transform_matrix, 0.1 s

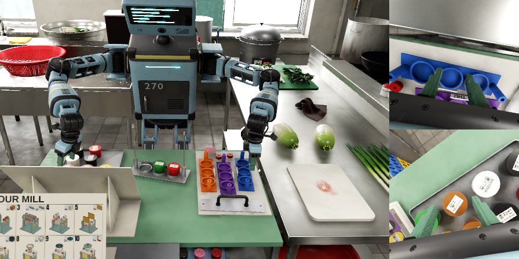R 546 -394 933, -10 -28 -95, -94 35 0, 69. L 533 400 912, -1 0 -100, 100 -7 -1, 46. Base. Camera 1737 84 1733, -88 4 -47, 4 100 3
right matrix: -0.333 -0.937 -0.103 0.546 -0.894 0.348 -0.281 -0.394 0.299 -0.002 -0.954 0.933; gripper: 0.069
left matrix: 0.066 0.998 -0.008 0.533 0.998 -0.066 0.001 0.400 0.001 -0.008 -1.000 0.912; gripper: 0.046
base: 0.000 0.000 0.000

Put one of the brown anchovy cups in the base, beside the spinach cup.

right matrix: -0.348 -0.931 -0.108 0.546 -0.888 0.364 -0.279 -0.395 0.299 -0.002 -0.954 0.914
left matrix: 0.066 0.998 -0.008 0.534 0.998 -0.066 0.001 0.400 0.001 -0.008 -1.000 0.912
